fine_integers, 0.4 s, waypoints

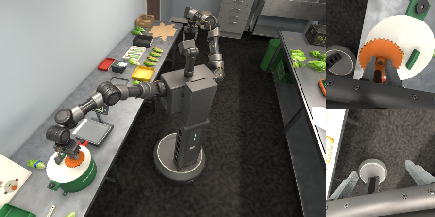R 564 -285 362, 0 0 -100, 0 -100 0, 110. L -218 814 246, 0 0 -100, 56 83 0, 23. Base. Camera -838 569 1146, 63 -27 -73, -38 -92 2
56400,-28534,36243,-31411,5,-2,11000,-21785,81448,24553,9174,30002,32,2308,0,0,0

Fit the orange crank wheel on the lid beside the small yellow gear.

56473,-28487,36221,-31417,2,-2,11000,-22068,81302,20752,9091,30061,-9,0,7,0,-7
